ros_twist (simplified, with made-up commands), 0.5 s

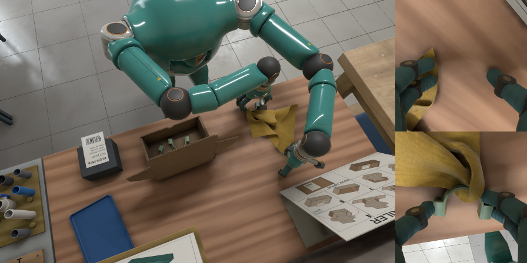R 379 177 809, 1 1 -100, -17 -99 -1, 58, tips 0 -39 145, 12 30 146, -12 42 147. L 632 202 797, -1 1 -100, 64 -77 -2, 60, tips 0 39 146, 12 -39 147, -12 -37 147. Base. Camera 715 -179 1646, -33 13 -93, 33 94 1

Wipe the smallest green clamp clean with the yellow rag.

right_twist: {linear: {x: -0.050, y: -0.014, z: -0.005}, angular: {x: 0.00, y: 0.02, z: -1.55}}
right_gripper: {position: 0.043}
right_thumb: {thumb_x: 0.000, thumb_y: 0.000, thumb_z: 0.000}
right_index: {index_x: 0.000, index_y: 0.000, index_z: 0.000}
right_middle: {middle_x: 0.000, middle_y: 0.000, middle_z: 0.000}
left_twist: {linear: {x: 0.000, y: 0.000, z: 0.000}, angular: {x: 0.00, y: 0.00, z: 0.00}}
left_gripper: {position: 0.060}
left_thumb: {thumb_x: 0.000, thumb_y: 0.000, thumb_z: 0.000}
left_index: {index_x: 0.000, index_y: 0.002, index_z: -0.001}
left_middle: {middle_x: 0.000, middle_y: 0.000, middle_z: -0.002}
cmd_vel: {linear: {x: 0.000, y: 0.000}, angular: {z: 0.000}}
